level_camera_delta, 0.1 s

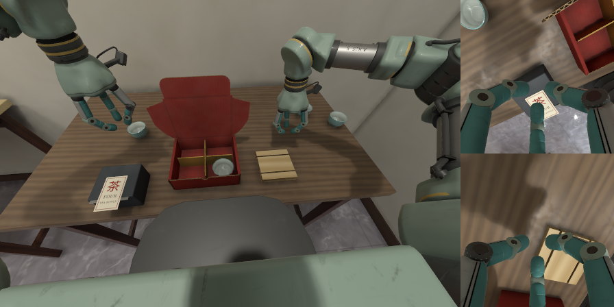R 201 388 406, 13 99 -6, -9 -5 -99, 24, tips 0 -20 147, 17 10 146, -17 10 147. L -286 270 311, 0 100 0, 100 0 9, 23, tips 0 20 147, 17 -10 146, -17 -10 146. Base. Camera 491, 0 80 60, 100 0 0

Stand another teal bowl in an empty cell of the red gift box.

R552504527494467499501t500501500i500500500m500500500 L500500500500500500501i500500500m500499500 B500500500
